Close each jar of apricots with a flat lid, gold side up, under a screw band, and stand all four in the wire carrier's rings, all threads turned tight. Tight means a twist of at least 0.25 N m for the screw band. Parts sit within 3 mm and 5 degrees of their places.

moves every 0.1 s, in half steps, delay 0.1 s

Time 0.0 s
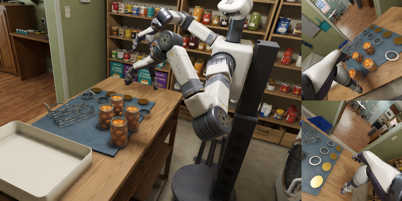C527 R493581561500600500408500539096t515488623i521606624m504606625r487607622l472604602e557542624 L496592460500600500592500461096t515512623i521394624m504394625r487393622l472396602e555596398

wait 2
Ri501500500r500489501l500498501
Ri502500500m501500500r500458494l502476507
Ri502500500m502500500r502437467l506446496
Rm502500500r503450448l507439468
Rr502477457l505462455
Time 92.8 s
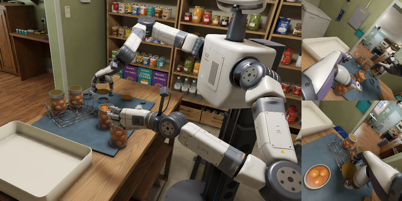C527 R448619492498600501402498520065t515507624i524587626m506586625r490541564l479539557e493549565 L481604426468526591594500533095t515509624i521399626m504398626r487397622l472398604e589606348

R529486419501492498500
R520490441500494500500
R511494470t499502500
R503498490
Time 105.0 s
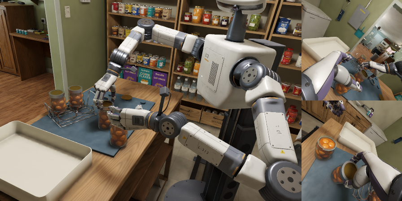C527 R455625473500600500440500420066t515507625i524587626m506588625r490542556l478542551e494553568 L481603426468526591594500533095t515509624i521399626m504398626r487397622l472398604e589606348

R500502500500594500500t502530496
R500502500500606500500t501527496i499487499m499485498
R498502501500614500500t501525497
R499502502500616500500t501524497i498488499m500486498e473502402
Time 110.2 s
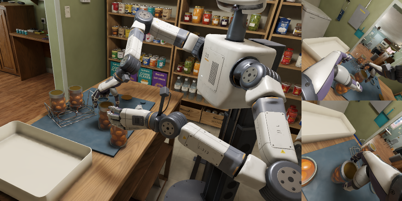C527 R456626472500600501404500472082t515498624i524596625m507595625r490540566l478539559e492542555 L481604426468526591594500533095t515509624i521399626m504398626r487397622l472398604e589606348

R498500501498458499500
hold
hold
R498500499500500500500
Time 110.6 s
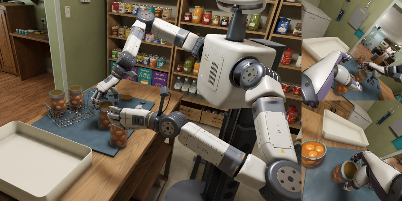C527 R455626473500600500416500446082t515498624i524596625m507595625r490540566l478539559e493542559 L481604427468526591594500533095t515509624i521399626m504398626r487397622l472398604e589606348

hold
R500500500
hold
R501500496498500499500
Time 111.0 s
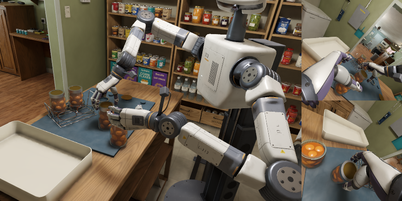C527 R455626473500600500416500446082t515498624i524596625m507595625r490540566l478539559e493542559 L481604427468526591594500533095t515509624i521399626m504398626r487397622l472398604e589606348

Rt500504500i500496500m500496500
Rt500506500m500497500
Rt501514501i499493501m499493500r500500499l501500499
Rt500505500i500495500m500495500r500500501l501500500
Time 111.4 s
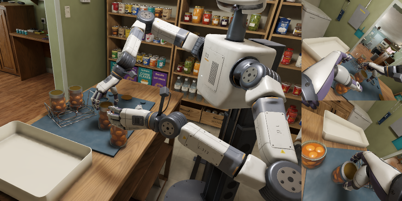C527 R455626472500600500416500446076t515502624i524593625m507593625r490540566l478539559e493542559 L481604426468526591594500533095t515509624i521399626m504398626r487397622l472398604e589606348

Rt500499500i500496500m500495500
Rt500502500i500501500m500498500r500500501
Rt501519499i499494500m500491499r500500498l500500499
Rt502535496i499486500m499485498r500500497l500500497
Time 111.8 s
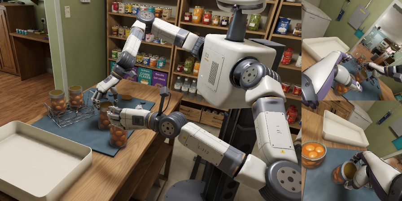C527 R455626472500600500416500446070t515504624i524589626m506588625r490540566l479539559e493542559 L481604426468526591594500533095t515509624i521399626m504398626r487397622l472398604e589606348

R500500500500502500500t503542492i499482499m499481497r500500497
R498500499500530500500m500481496r500500497l501501497
R499502498500566500500t503541490i498480498m500478495r500500497
R499502498500594500500t502541491m500478496r500500497l501501498
